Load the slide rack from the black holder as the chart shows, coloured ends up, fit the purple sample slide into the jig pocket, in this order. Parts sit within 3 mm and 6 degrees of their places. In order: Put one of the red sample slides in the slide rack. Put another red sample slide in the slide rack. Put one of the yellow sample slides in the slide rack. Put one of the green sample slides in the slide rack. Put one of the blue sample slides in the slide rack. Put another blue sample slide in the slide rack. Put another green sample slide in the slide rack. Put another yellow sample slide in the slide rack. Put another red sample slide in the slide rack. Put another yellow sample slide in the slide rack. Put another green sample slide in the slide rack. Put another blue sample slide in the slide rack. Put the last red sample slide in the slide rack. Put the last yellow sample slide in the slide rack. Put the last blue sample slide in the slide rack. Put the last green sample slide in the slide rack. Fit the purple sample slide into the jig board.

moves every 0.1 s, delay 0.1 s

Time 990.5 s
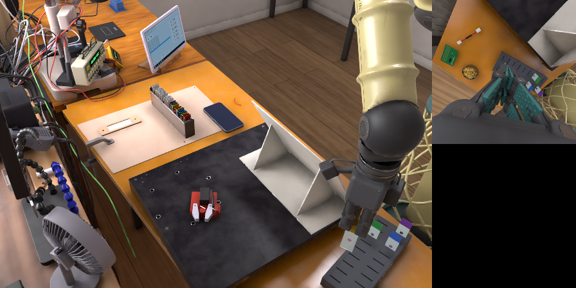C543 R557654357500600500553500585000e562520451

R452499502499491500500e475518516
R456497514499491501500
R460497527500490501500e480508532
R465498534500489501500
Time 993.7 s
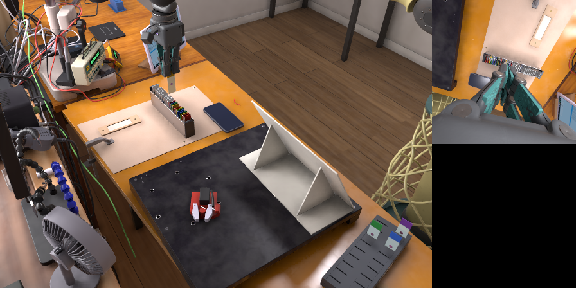C543 R463656499500600499443501582000e551573577

R494518515501500501500
R497517506
R501513500
R503508498
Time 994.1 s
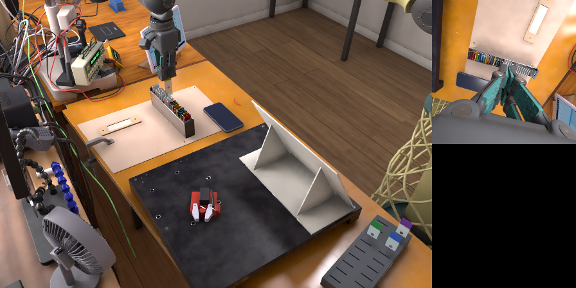C543 R460665506500600500443500582000e552578579

R504505497e499507502
R504504497
R503502497
hold
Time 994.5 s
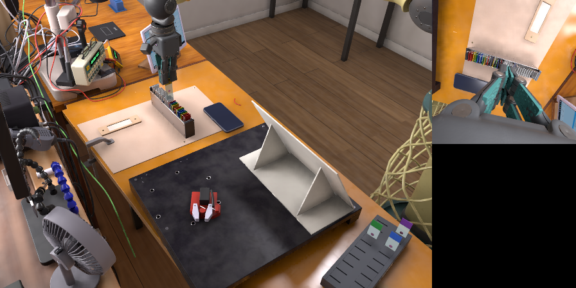C543 R461668506500600500443500582000e551579579

R502499498
hold
hold
hold
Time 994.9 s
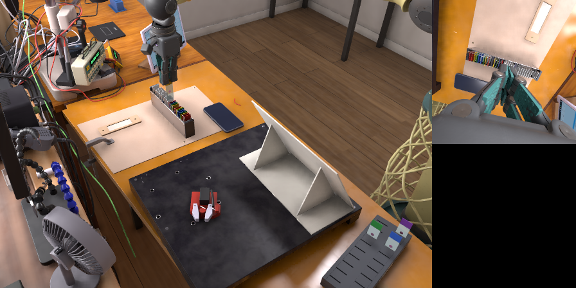C543 R461668505500600500443500582000e551578579

hold
R501502499
hold
hold
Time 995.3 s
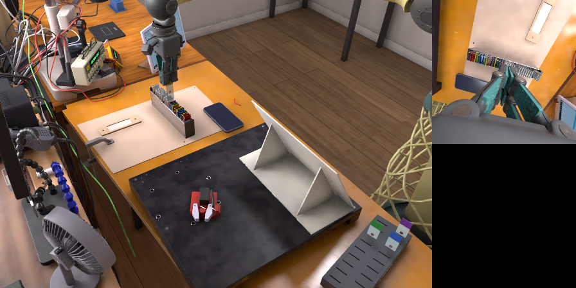C543 R461668505500600500443500582000e551579579

hold
R500501502
hold
R500503502
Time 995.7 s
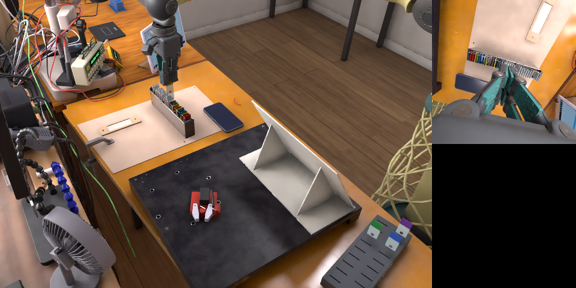C543 R461668505500600500443500582000e551579579

hold
R500503501
R500503500
R501502500
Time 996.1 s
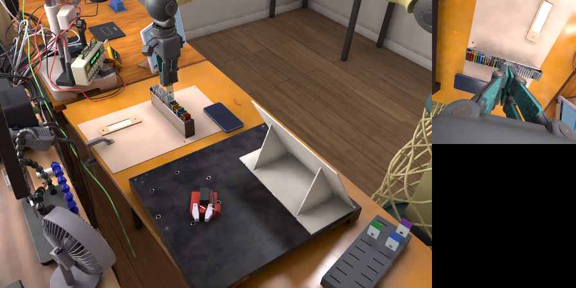C543 R461669505500600500443500582000e551580579

hold
hold
hold
hold
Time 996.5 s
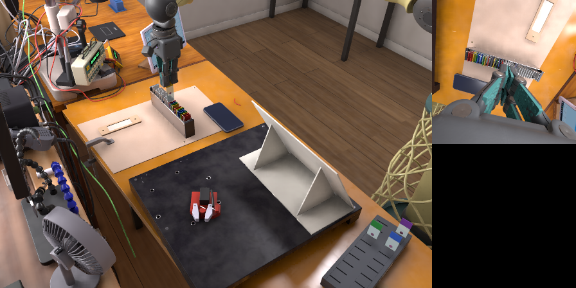C543 R461670506500600500443500582000e551580580

hold
R502498498
R502497498
hold
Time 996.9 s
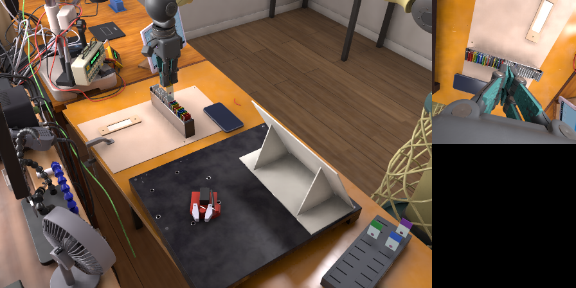C543 R461670506500600500443500582000e551580579

hold
hold
R502501498
R501502497
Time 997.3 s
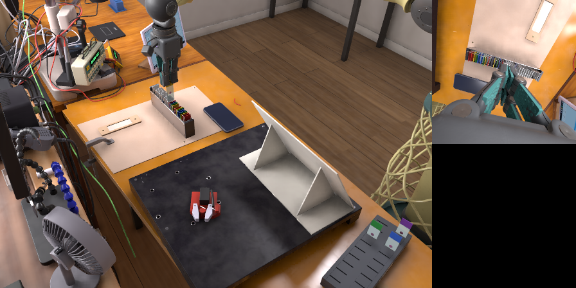C543 R461669505500600500443500582000e551579579

R501504498
R501506499
R501506499
R500505499
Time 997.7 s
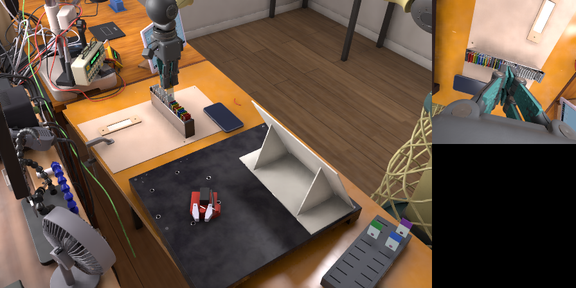C543 R461671505500600500443500582000e551579579

R500505500
R501506500
hold
hold
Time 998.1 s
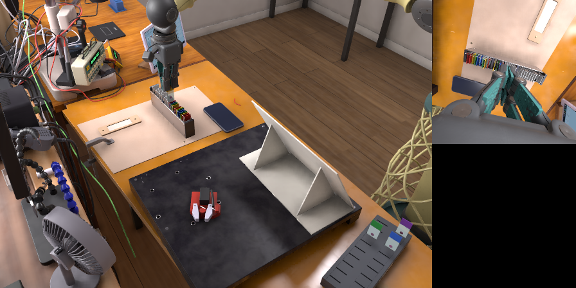C543 R461673505500600500443500582000e550579578

hold
hold
hold
R500501501
hold
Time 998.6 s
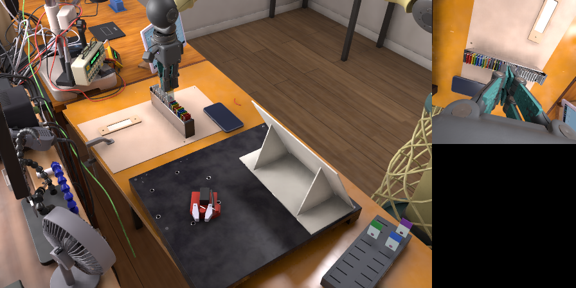C543 R461673505500600500443500582000e550580578

hold
hold
R501503500
R500506500e498506500
R500509500
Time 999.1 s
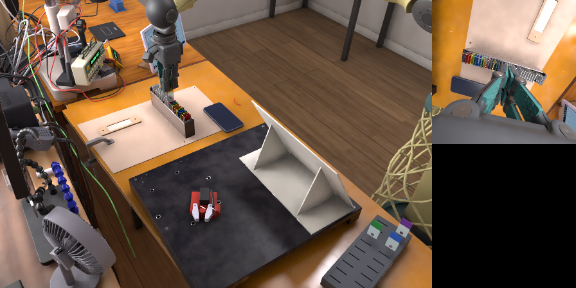C543 R461674505500600500443500582000e550580578

R501512500
R501513499
R500512499
R501511499
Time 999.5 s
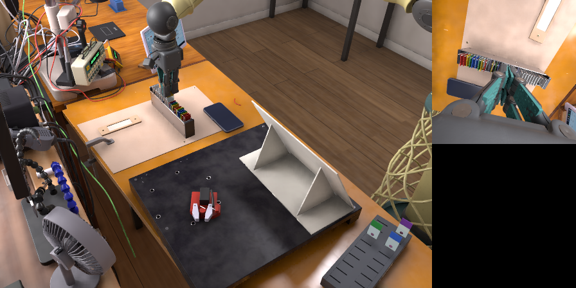C543 R461679505500600500443500582000e549581577

R501509499
R501507499
R501505499
R501502499
